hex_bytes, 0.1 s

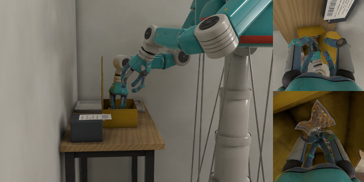R -86 330 1383, -13 99 -9, 55 0 -83, 0, tips 0 -6 121, 12 0 125, 0 6 122, -2 0 124. L -27 184 1205, -45 84 31, -59 -1 -81, 44, tips 0 29 123, 28 0 123, 0 -28 123, -28 0 123. Base. Camera 368, 0 17 99, 100 -1 0

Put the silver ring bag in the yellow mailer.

7ED8137FF800800800FFA80080080080080080080080080080080080080780D7FA800800800A5E8008008008008008008008008008008008007FF8017FA
